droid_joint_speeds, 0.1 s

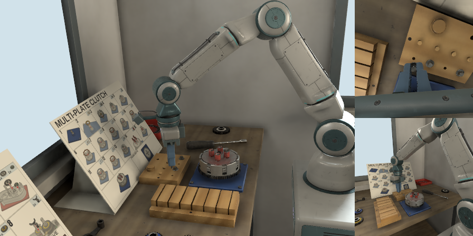R joints 11 27 34 103 -18 56 7, 534 127 896, 0 0 -100, 40 -92 0, 9. Torso joints 413. Base. Camera 230 1056 1402, 27 -90 -35, -96 -26 -6

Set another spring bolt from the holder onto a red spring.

[0.48, -0.16, 0.52, 0.16, -0.03, 0.11, -1.90, 1.00, 0.000, 0.000, 0.000, 0.00]
